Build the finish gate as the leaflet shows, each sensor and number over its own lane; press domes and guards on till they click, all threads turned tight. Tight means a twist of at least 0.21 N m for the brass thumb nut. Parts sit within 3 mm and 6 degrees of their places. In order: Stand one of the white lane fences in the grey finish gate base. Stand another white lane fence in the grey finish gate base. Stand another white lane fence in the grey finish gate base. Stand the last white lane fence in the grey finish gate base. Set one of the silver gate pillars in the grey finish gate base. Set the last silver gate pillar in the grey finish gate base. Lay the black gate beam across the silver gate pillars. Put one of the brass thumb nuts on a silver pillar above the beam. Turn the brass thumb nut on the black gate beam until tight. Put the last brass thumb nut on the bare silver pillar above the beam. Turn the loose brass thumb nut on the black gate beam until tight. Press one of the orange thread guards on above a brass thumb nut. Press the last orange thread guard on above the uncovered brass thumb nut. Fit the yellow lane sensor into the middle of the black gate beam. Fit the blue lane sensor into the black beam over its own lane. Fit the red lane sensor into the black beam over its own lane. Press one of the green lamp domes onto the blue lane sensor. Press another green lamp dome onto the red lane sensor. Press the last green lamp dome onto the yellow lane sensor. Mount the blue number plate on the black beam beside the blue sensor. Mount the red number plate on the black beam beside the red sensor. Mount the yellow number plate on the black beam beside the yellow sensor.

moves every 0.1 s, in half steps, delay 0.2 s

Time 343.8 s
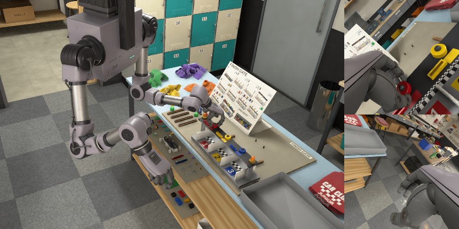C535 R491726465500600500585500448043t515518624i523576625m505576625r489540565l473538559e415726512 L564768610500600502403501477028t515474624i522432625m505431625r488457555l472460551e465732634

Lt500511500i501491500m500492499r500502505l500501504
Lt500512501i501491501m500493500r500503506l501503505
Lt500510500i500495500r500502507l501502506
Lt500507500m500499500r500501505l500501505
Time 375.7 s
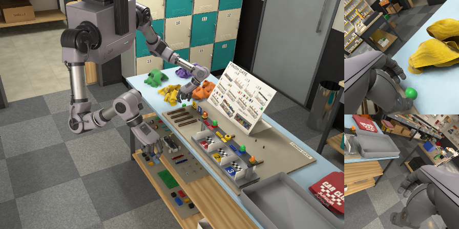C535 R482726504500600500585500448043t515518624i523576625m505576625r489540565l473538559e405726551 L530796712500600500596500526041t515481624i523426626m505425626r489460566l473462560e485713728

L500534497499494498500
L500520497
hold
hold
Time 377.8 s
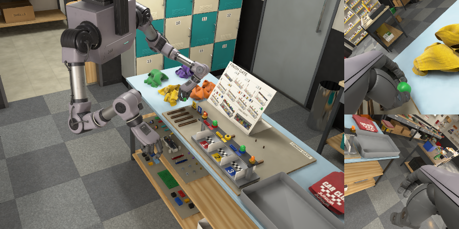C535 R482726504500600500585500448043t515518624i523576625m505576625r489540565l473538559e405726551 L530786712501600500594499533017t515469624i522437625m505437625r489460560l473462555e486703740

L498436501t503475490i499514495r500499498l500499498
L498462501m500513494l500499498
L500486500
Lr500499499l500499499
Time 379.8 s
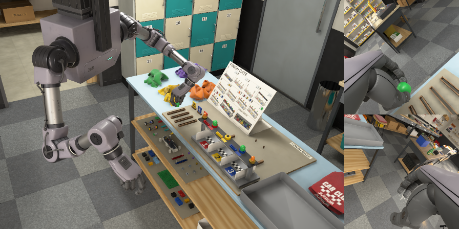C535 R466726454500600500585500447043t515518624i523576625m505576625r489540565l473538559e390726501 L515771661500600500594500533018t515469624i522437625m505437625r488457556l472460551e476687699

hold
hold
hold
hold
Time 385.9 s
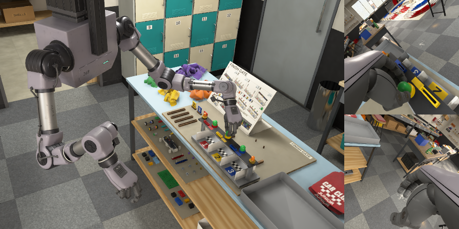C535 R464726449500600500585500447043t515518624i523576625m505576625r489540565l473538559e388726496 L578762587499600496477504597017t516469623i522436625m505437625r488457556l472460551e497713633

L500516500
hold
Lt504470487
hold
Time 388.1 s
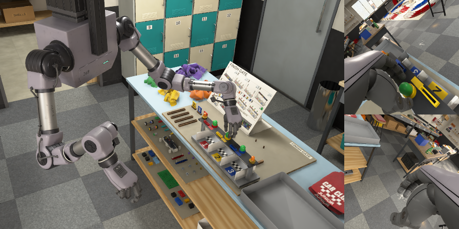C535 R464726449500600500585500447043t515518624i523576625m505576625r489540565l473538559e388726496 L578759587500600496477504597041t515481625i523425626m505426626r489460566l473462559e497713634

L501484502
L500496500
hold
hold
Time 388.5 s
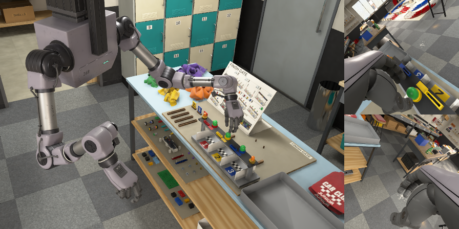C535 R464726449500600500585500447043t515518624i523576625m505576625r489540565l473538559e388726496 L578755587500600496477504597041t515481625i523425626m505426626r489460566l473462559e498713635

L495480515500496500500t500496500i500504500m500504500
L487462535500488500500t500493500i499508500m500508500
L476478571501478502500t500490500m500506500
L464506599501468502500t500495500i499506500m500506500
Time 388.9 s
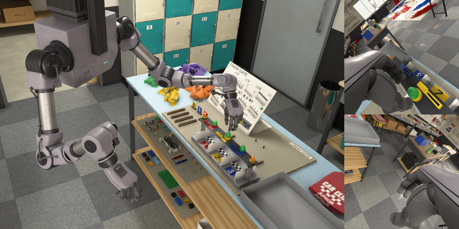C535 R464726449500600500585500447043t515518624i523576625m505576625r489540565l473538559e388726496 L576750592500600496471504595030t515476625i522431626m505431626r489460566l473462559e496713640

L459520615500460500500t500496500i500505500m500504500
L463522614500458500500t500496499i500503499m500503499
L470526615500452500500t501485496i499508498m500508497r500500498l500500498
L477532617500448500500t500499500i500501500m500501500r500500501l500500501
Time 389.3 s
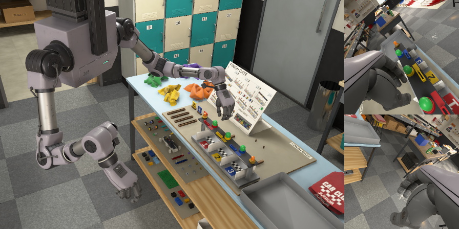C535 R464726449500600500585500447043t515518624i523576625m505576625r489540565l473538559e388726496 L569753613501600497448503585020t515471624i522436625m505436625r489460566l473462559e484708669

L486536612501444502500t500495498i500503499m500503499r500500499l500500499
L495540610501438502500t499506502i500497501m500497501r500500501l500500501
L499546612500434500500
L499548612500434500500
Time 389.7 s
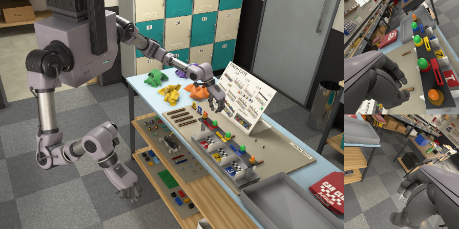C535 R464726449500600500585500447043t515518624i523576625m505576625r489540565l473538559e388726496 L565762640501600498414502551013t515466623i522438625m505439624r489460565l473462559e474695689

L495546610501436502500
L486546612503438500500
L476542613503444500500
L467540612501448502500
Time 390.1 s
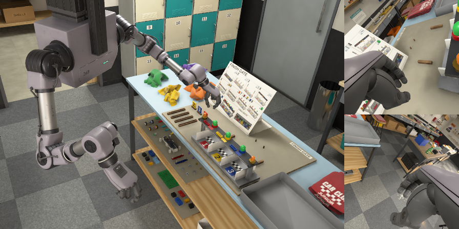C535 R464726449500600500585500447043t515518624i523576625m505576625r489540565l473538559e388726496 L564770661501600499401501513017t515469624i522437625m505437625r489460566l473462559e468692694

L460536610501452502500
L454534606503454500500
L448532605503456500500
L450530601500460500500
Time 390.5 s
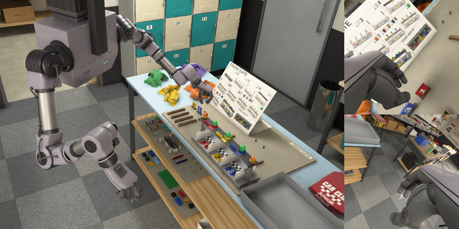C535 R464726449500600500585500447043t515518624i523576625m505576625r489540565l473538559e388726496 L554779687500600500404500473017t515469624i522437625m505437625r489460566l473462559e463687698

L460532585500466500500
L473534558500476500500
L485524526500488500500
L494508508501496502500
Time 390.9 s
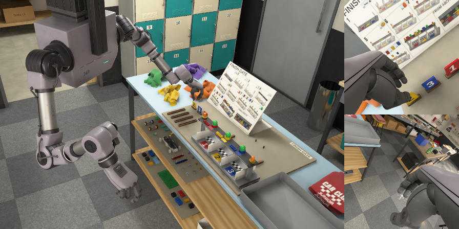C535 R464726449500600500585500447043t515518624i523576625m505576625r489540565l473538559e388726496 L546785702500600500411500454017t515469624i522437625m505437625r489460566l473462559e459687699

hold
hold
L519494467
L536490437
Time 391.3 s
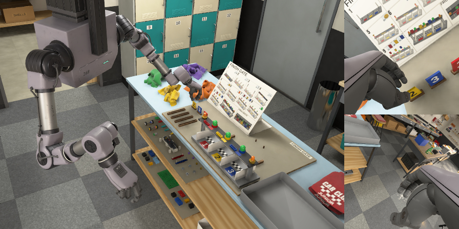C535 R464726449500600500585500447043t515518624i523576625m505576625r489540565l473538559e388726496 L546786703500600500412500452017t515469624i522437625m505437625r489460566l473462559e458688699

L541498428
L531508441
L517508464
hold
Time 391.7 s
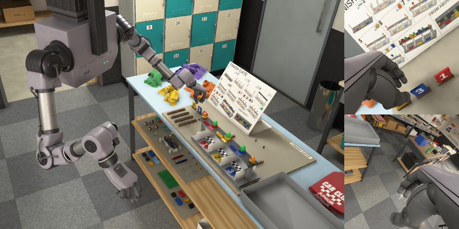C535 R464726449500600500585500447043t515518624i523576625m505576625r489540565l473538559e388726496 L553786689500600500412500452017t515469624i522437625m505437625r489460566l473462559e460698692

hold
L500500500
L500502500
L501516502
L500534500
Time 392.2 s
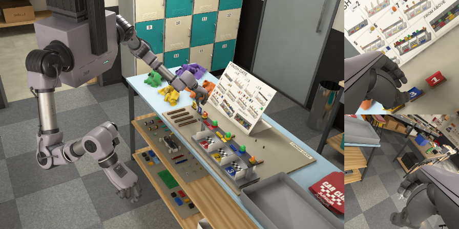C535 R464726449500600500585500447043t515518624i523576625m505576625r489540565l473538559e388726496 L554786689500600500412500452017t515469624i522437625m505437625r489460566l473462559e460699691

L499542498499500498500
L499538498
L500522500
L500508500
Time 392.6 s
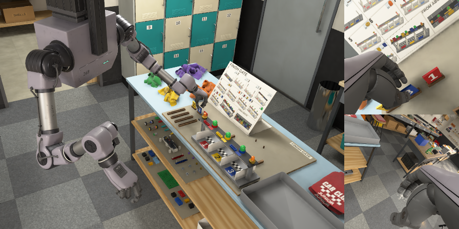C535 R464726449500600500585500447043t515518624i523576625m505576625r489540565l473538559e388726496 L554793689500600500412500452017t515469624i522437625m505437625r489460566l473462559e460706685

hold
hold
Lt500497500i500502500m500501500
Lt500494500i500505500m500504500
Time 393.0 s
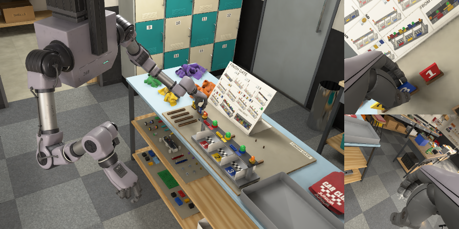C535 R464726449500600500585500447043t515518624i523576625m505576625r489540565l473538559e388726496 L554794689500600500412500452017t515469624i522437625m505437625r489460566l473462559e460707684

Li499505500
Lt500495500i499506500m500504500
Lt500495500i499506500m500504500
Lt500495500i499506500m500504500
Lt500495500i500505500m500505501
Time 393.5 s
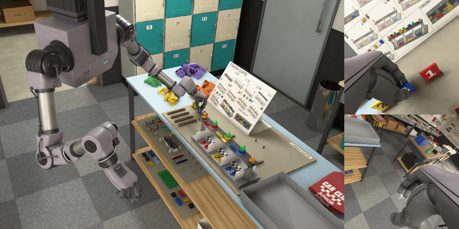C535 R464726449500600500585500447043t515518624i523576625m505576625r489540565l473538559e388726496 L554794689500600500412500452005t515463625i521443626m505442625r489460566l473462559e460707684

Lt500500499i500501499m500505500
Lt501494498i500505498m500501499
Lt502487495i499507497m500502497r500500498l500500499
Lt502480494i499510497m500504497r500500497l500500497
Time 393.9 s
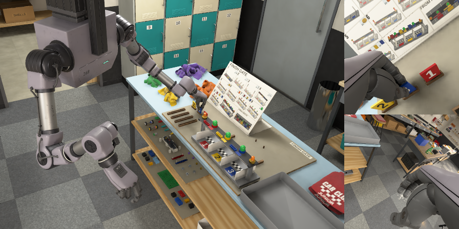C535 R464726449500600500585500447043t515518624i523576625m505576625r489540565l473538559e388726496 L554794689500600500412500452002t514463625i521446626m505446626r489460566l473462559e460707684

Lt502480492i499511496m500507496r500500497
L500496500t503481493r500500497l500500498
L500482500t503482493i499512495m500508496r500500497l500500498
L501466502r500500497l500500498
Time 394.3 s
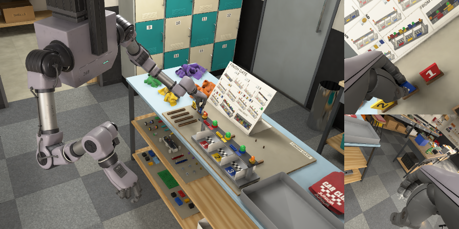C535 R464726449500600500585500447043t515518624i523576625m505576625r489540565l473538559e388726496 L554794689500600500412500452000t514459624i521446626m505445625r489460562l473462556e460707684

L501458502
L500462500r500499497l500499498
L499478498
L500492500
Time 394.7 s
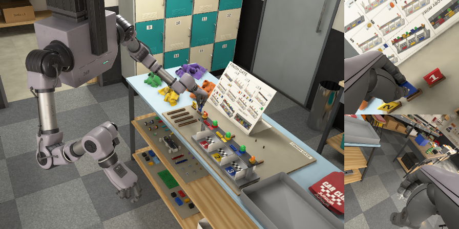C535 R464726449500600500585500447043t515518624i523576625m505576625r489540565l473538559e388726496 L554786689500600500412500452000t514459625i521446626m505445625r489460559l473462554e460700691

Lr500499498l500499498
hold
L502496499
L509472492
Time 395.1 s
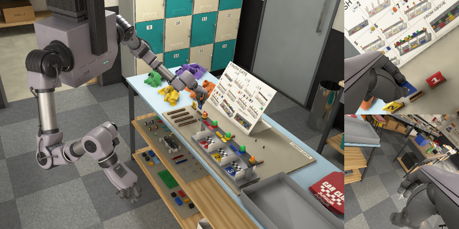C535 R464726449500600500585500447043t515518624i523576625m505576625r489540565l473538559e388726496 L554785689500600500412500452000t514459625i521446626m505445625r488458557l473461552e460699691

L521450482502500499500
L549454458
L573474435504500499500
L587484423504500499500
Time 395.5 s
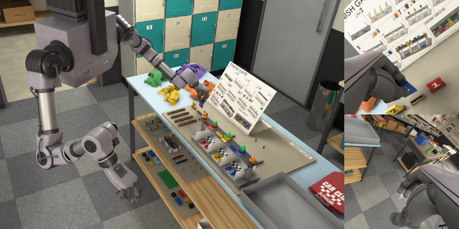C535 R464726450500600500585500447043t515518624i523576625m505576625r489540565l473538559e388726496 L559778685501600501412501452000t514459625i521446626m505445625r488458556l472461552e464696692

L588482422503500497500
L585482421505500496500
L584482417505500496500
L578482412505500496500
